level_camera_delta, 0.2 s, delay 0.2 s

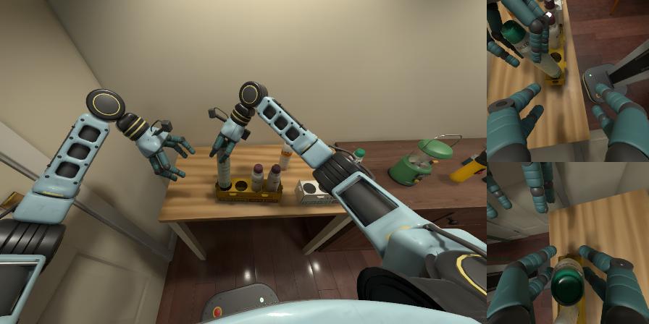R -85 397 398, -52 83 -20, 4 25 97, 30, tips 19 -23 131, 19 23 131, -19 28 132, -19 -28 132. L -186 373 328, 57 82 -6, -10 0 -100, 76, tips 19 46 131, 19 -46 132, -19 -46 131, -19 46 131. Base. Head -12 48. Camera 617, 0 75 67, 100 0 0

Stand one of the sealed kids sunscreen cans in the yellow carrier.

R503510500500500500501t500499500i500500500m500461482r500539482 L500500500500500500501t500500500i500500500m500500500
